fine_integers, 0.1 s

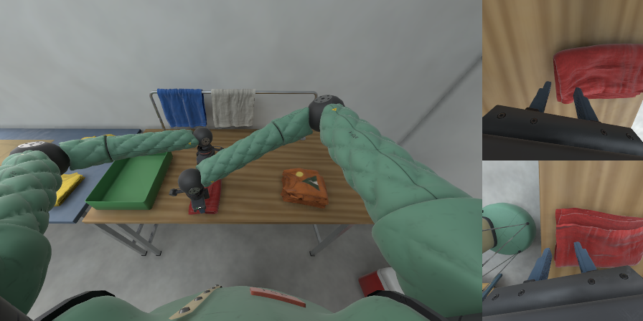R 494 179 66, 9 2 -100, 95 29 9, 44. L 705 178 65, -9 1 -100, -96 28 9, 44. Base. Head 0 46. Camera 146 4 727, 69 0 -73, 0 -100 0
49436,17946,6614,18318,24796,1097,4408,70454,17815,6450,18408,-24616,-983,4448,0,0,0,-2,8026

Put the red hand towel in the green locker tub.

49521,17430,6079,19880,23317,1169,4408,70081,17295,5991,19986,-23155,-1172,4448,2,4,1,-1,8021
